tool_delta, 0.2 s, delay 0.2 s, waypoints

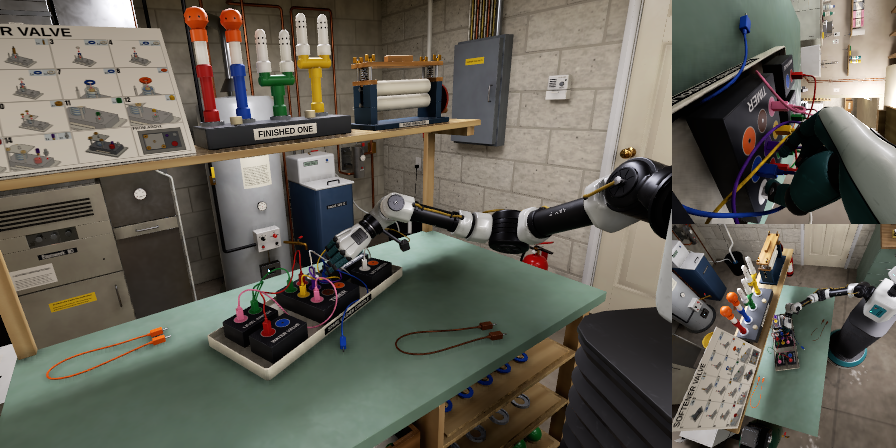R -36 453 946, -67 71 21, -40 -10 -91, 16, tips 15 25 124, 15 69 125, 6 43 74, -10 40 66, -21 39 60. Base. Camera 547, -2 32 95, 100 6 0

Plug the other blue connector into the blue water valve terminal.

R489503460500500499499t500499500i500500500m501500500r500500500l500500500 B500500500
